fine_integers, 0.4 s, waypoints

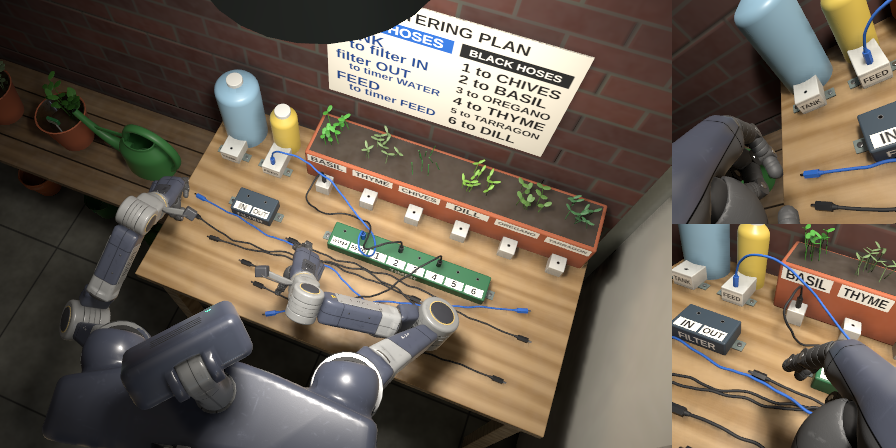R 386 -29 1000, 10 41 -90, 97 -24 0, 96, tips 15 -13 123, 24 106 124, 7 106 125, -10 41 66, -21 39 60. L 520 259 1003, 8 -6 -99, -100 -3 -8, 14, tips 17 -27 106, 17 -68 108, 6 -43 74, -10 -40 66, -21 -39 59. Base. Camera -111 -236 2372, 42 7 -91, 14 -99 -2
38643,-2946,100015,-22264,-17392,-4943,9600,1499,-1263,12281,2368,10580,12427,652,10620,12511,-963,4056,6556,-2150,3910,5961,52006,25874,100306,-22383,21808,-1577,1388,1682,-2662,10604,1729,-6751,10776,628,-4349,7436,-979,-4024,6646,-2078,-3906,5936,0,0,0

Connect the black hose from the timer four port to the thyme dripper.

39005,-2253,100029,-21880,-17092,-5470,7890,1499,437,12381,2368,9380,12527,652,9420,12511,-964,4054,6564,-2131,3913,5970,50592,23323,100340,-21832,22419,-1278,1147,1682,-2862,10604,1729,-6551,10676,628,-4349,7236,-979,-4024,6446,-2078,-3906,5836,1,3,1
